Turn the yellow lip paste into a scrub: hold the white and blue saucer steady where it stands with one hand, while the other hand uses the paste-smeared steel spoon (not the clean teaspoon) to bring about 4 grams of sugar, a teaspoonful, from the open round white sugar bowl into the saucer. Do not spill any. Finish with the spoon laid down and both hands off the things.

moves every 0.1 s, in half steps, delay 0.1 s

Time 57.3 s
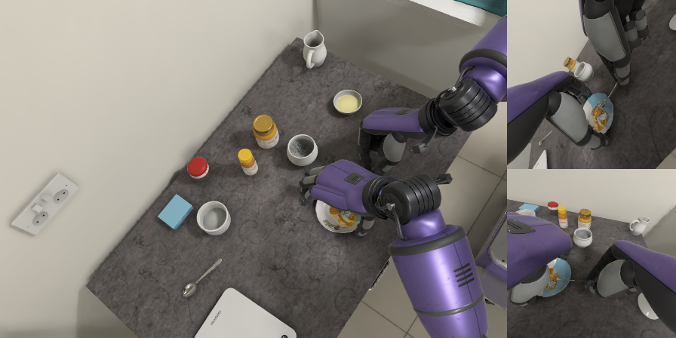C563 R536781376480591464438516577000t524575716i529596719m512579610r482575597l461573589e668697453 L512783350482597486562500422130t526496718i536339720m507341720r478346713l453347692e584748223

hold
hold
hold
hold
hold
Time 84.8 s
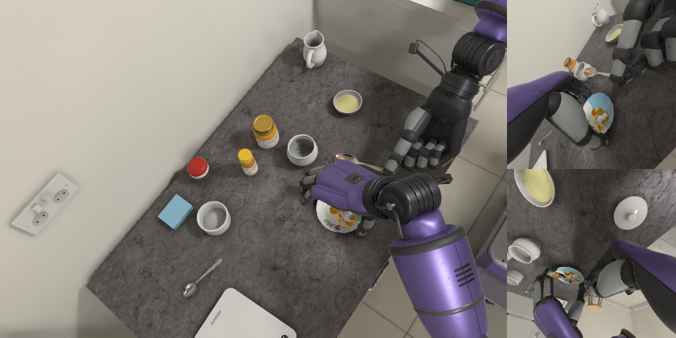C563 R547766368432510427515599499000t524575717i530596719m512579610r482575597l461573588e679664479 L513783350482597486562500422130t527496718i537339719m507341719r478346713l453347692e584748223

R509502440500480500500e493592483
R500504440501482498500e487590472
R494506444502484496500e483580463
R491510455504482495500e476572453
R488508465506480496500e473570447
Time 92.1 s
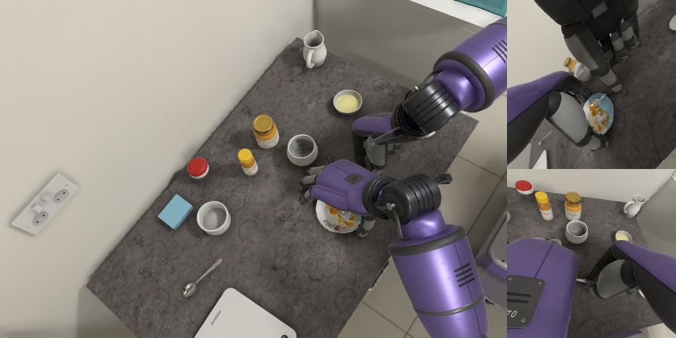C563 R532781372490590459464536586000t524569717i529602719m512579610r482575598l461573589e660696432 L512783350482597486562500422141t526502717i537333720m507336719r478339713l453343691e584748223

Rt501483501i498513500m499498512r500499506l502497509 Lt500508500r500488500l499488495
Ri499504500m499500509r500499504l502497507 Lt500504500r500492500l498489495
Rt501497500i499501500m499500509r500500504l500500505 Ll498489495
Rm500500504l500500503 Ll498492496
Rm500500503r500500504l501500503
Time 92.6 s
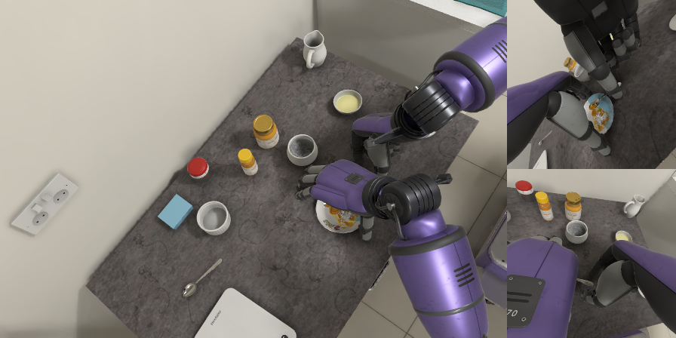C563 R532781372490590459464535586026t526546718i527619719m511576627r483570608l462569601e660696432 L512783350482597486562500422168t526516717i537321719m507321719r478320713l452327684e584748223

Rr500500504l502498503
Rr500500504l501499502
Ri499500501r500500503
Rr500500502
hold
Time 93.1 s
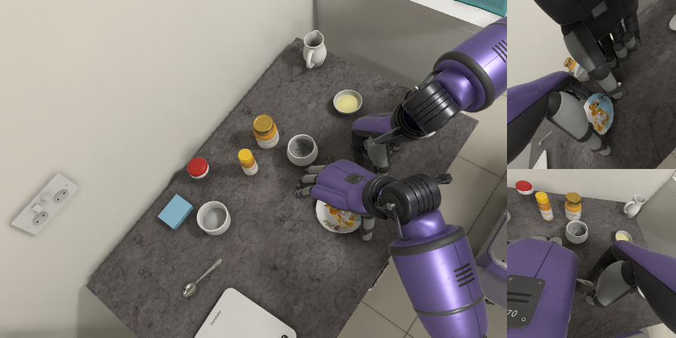C563 R532781372490590459463535586026t526545718i526618720m511576629r483570615l463568604e660696432 L512783350482597486562500422168t526516717i537321719m507321719r478319713l451323682e584748223

Ri500501500m499501501
R502498501
R501498503
R501496503m499500500
R501496503
Ri500501500
Ri501500500m499500500
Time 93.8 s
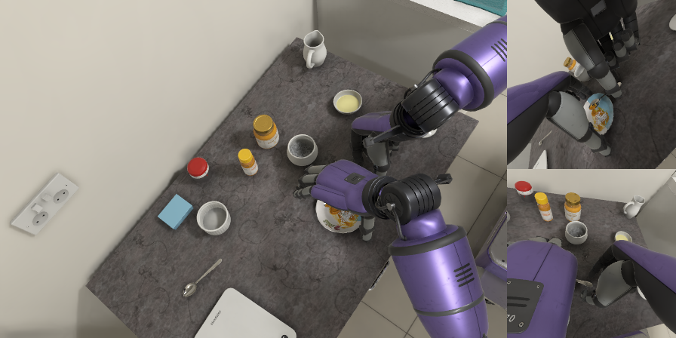C563 R532780373490590459464536586026t526545718i527619720m510576630r483570615l463568604e660696432 L512783350482597486562500422168t526516717i537321719m507321719r478319713l451323682e584748223

hold
Ri501500500m499500500
Rm498500500
R504498500i501500500 L501496498
R510496503m498500500 L501490498
R514494507i501500500 L503482499
R522488515i501500500m498500500 L503470499
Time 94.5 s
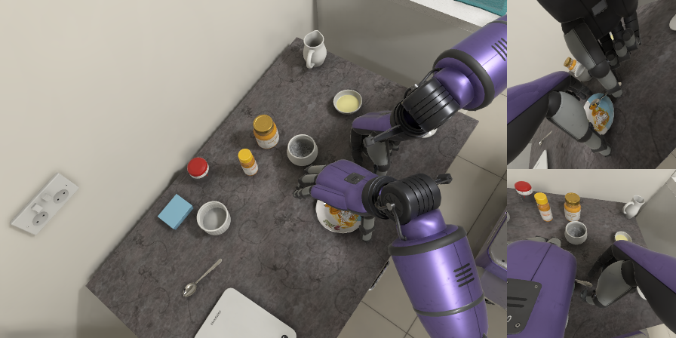C563 R532780373490590459464535586026t526545718i530619720m508576630r483570615l463568604e661696433 L512782350482597486562500422168t526516717i537321719m507321719r478319713l451323682e584747223

R529482518i501500500 L503458499
R532474520i501500500 L500448500
R534468521m499500500e508488535 L501444498
R533458523i501501500m498500500e503460539 L499442493
R533448523e503450539 L497440488
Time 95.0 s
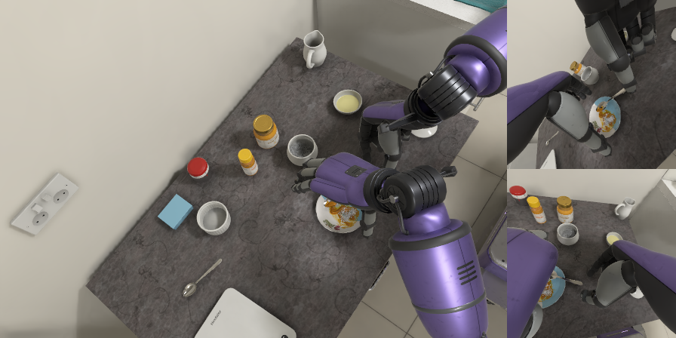C563 R539775379488590459464534587026t526545718i533618720m506576630r483570615l463568604e664695445 L512771350482597486562500422168t526516717i537321719m507321719r478319713l451323682e581744225

R534434526498498495500e507458537 L494438481
R539428526m499500500 L493440474
R538424527i500500499m499500500e512466535 L489442468
R539424526m498500500e511440537 L489444463
R539420526i501500500e513436537 L488444461
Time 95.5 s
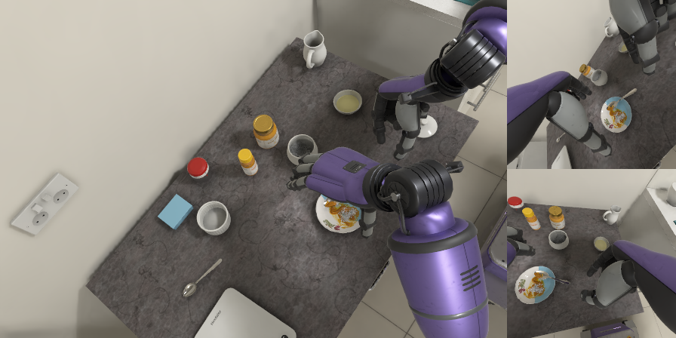C563 R549759386488590459464535587026t526545718i534619720m505576630r483570615l463568604e668683459 L511756344482597486562500422168t526516717i537321719m507321719r478319713l451323682e576738223

R539422526m498500500e512450530 L489448459
R532434520e513466524 L490456466
R523448516e505468512 L489466472
R514470509e501480503 L494482484
L499494493
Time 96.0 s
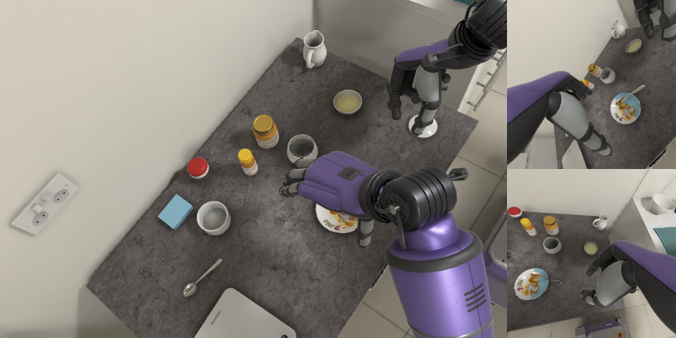C563 R558742392489590459464535586027t526545718i536619720m503576630r483571615l463568604e672669470 L508743336482598487562501421168t526516717i537321719m507321719r478319713l451323682e574731218

hold
hold
hold
hold
R502498496
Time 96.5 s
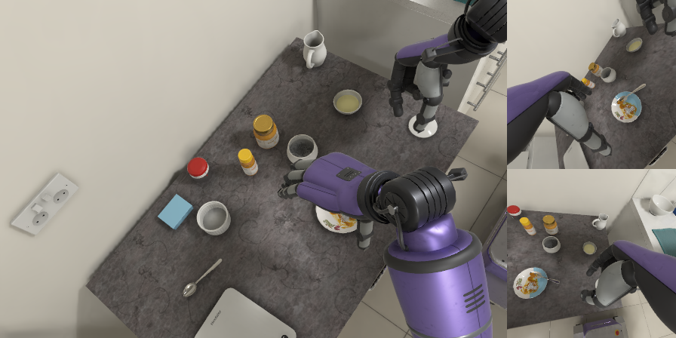C563 R558740393491590458464536586027t526545718i536619720m503576630r483571615l463568604e672667470 L507743335482597486562500422168t526516717i537321719m507321719r478319713l451323682e573731218

hold
hold
hold
hold
R504498497
hold
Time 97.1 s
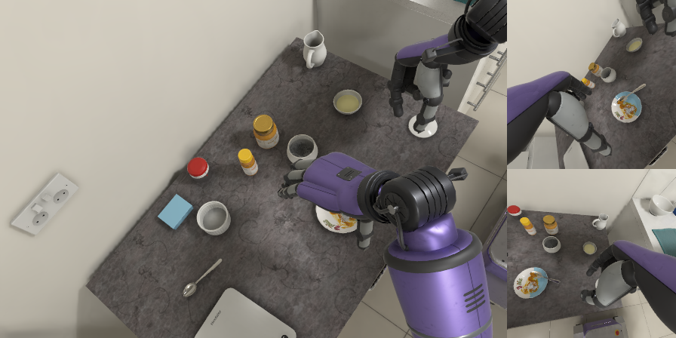C563 R558740393491590458464536586027t526545718i536619720m503576630r483571615l463568604e672667470 L507743335482597486562500422168t526516717i537321719m507321719r478319713l451323682e573731218

hold
Rr499500500
hold
hold
hold
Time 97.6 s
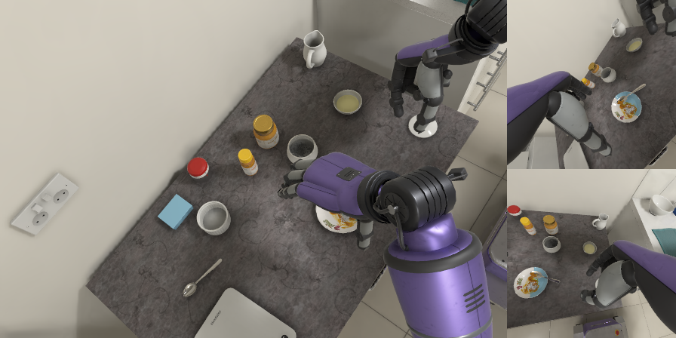C563 R558740392491590458464536586026t526545718i536619720m503576630r482570615l462569604e672667470 L507743335482597486562500422168t526516717i537321719m507321719r478319713l451323682e573731218

Rl501500500
hold
Rr501500500
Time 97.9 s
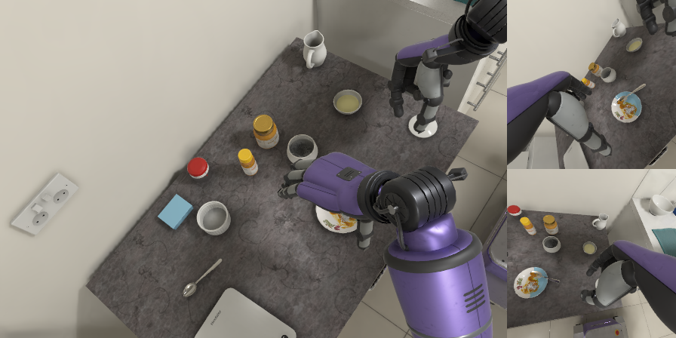C563 R558740392491590458464536586026t526545718i536619720m503576630r482570615l463569604e672667470 L507743335482597486562500422168t526516717i537321719m507321719r478319713l451323682e573731218

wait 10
Rr499500500
hold
hold
hold
hold
hold
hold
Rr501500500
done
